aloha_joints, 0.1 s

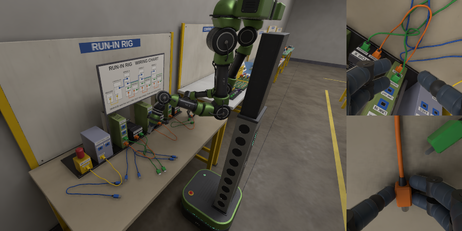R joints -11 5 66 -28 -100 -33, 426 -222 19, 9 -8 -99, 66 75 0, 15, tips 0 -17 146, 12 14 147, -12 15 147. L joints 42 -16 125 -20 -86 -100, 345 449 243, 41 -7 -91, -41 87 -26, 31, tips 0 24 145, 12 -23 147, -12 -23 146. Torso joints 817. Base. Camera -258 1066 843, 50 -71 -50, -80 -60 5
[0.738, -0.272, 2.176, -0.348, -1.494, -1.748, 0.24, 0.000, 0.024, 0.145, 0.012, -0.023, 0.147, -0.012, -0.023, 0.146, -0.185, 0.079, 1.156, -0.497, -1.743, -0.581, 0.12, 0.000, -0.017, 0.146, 0.012, 0.014, 0.147, -0.012, 0.015, 0.147, 0.817, 0.000, 0.000, 0.000]

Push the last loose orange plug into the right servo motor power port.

[0.737, -0.272, 2.177, -0.348, -1.495, -1.748, 0.24, 0.000, 0.024, 0.145, 0.012, -0.023, 0.147, -0.012, -0.023, 0.146, -0.185, 0.080, 1.153, -0.497, -1.742, -0.579, 0.00, 0.000, -0.001, 0.139, 0.012, 0.002, 0.142, -0.012, 0.003, 0.142, 0.817, 0.000, 0.000, 0.000]
